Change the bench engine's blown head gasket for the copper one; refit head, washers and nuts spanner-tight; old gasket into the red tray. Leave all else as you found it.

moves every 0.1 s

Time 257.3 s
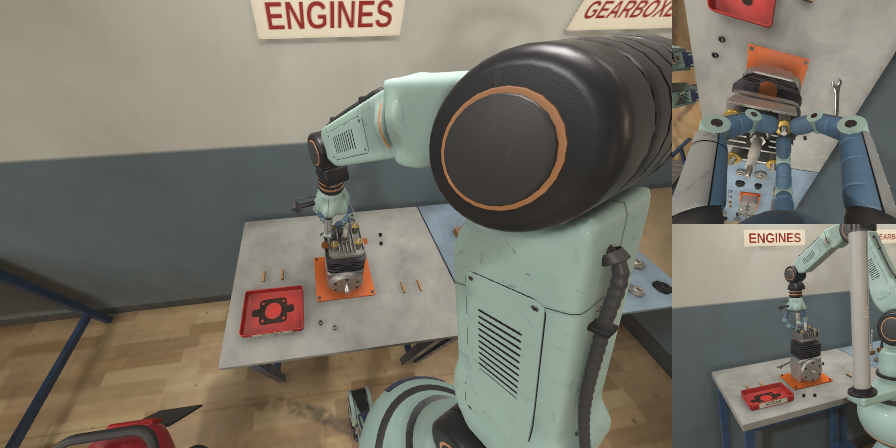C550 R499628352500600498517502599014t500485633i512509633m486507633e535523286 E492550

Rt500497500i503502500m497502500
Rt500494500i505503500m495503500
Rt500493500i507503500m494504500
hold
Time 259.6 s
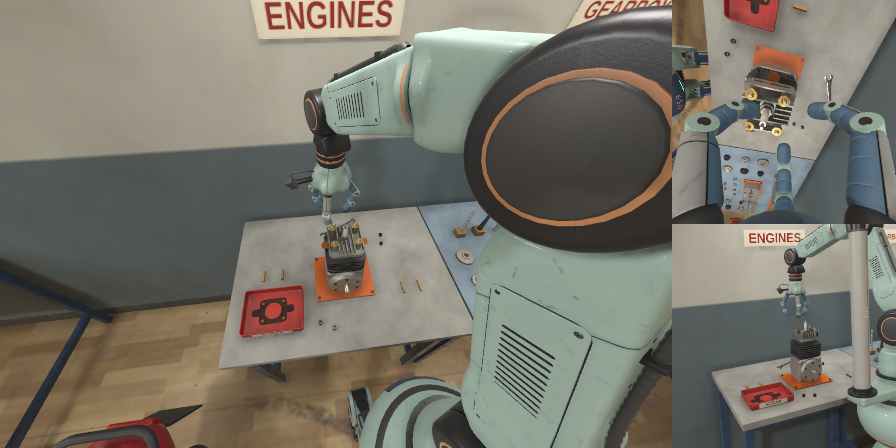C550 R499610352500600498517502599061t500461644i533519644m467519644e538520280 E492550

Rt500461504i538522503m462522503
Rt500474498
hold
hold
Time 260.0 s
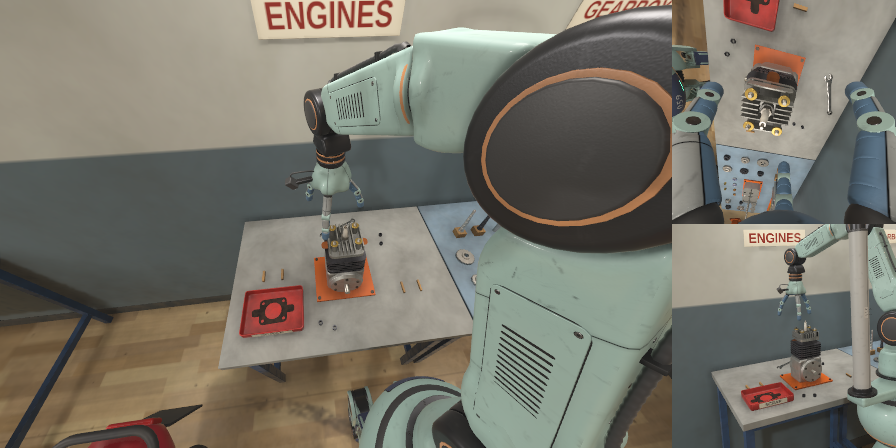C550 R499610352500600498517502599142t500419647i570540647m430540647e538520280 E492550

hold
Rt500499499i499500500m500500499
Rt500512504i491495503m509495503
hold
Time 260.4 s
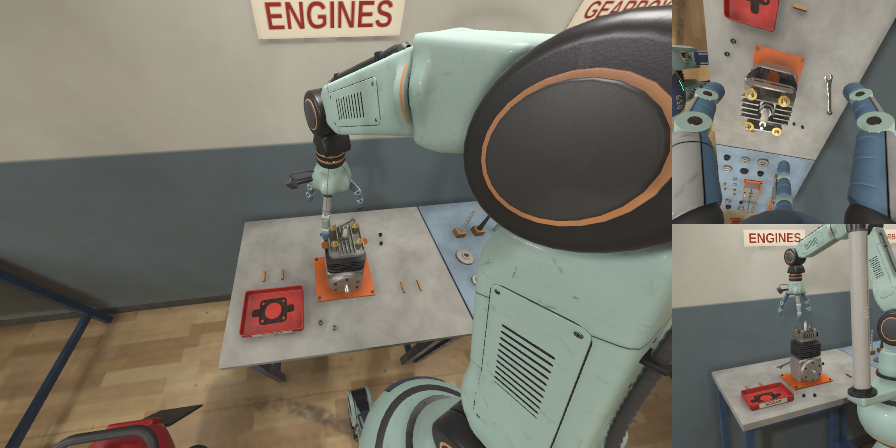C550 R499610352500600498517502599137t500424649i566538648m433538648e538520280 E492550

Rt500513504i491495503m509495503
Rt500513503i491495502m509495502
Rt500513503i491495502m509495502
Rt500513502i491495502m509495502
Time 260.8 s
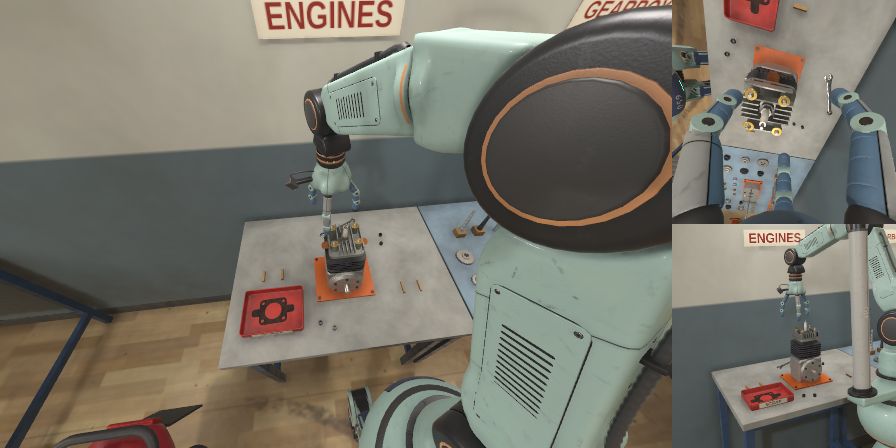C550 R499610352500600498517502599110t500441653i556532651m444532651e538520280 E492550

Rt500513501i491495501m509495501
Rt500513501i491495501m509495501
Rt500513500i491495501m509495501
Rt500513499i491495500m509495500
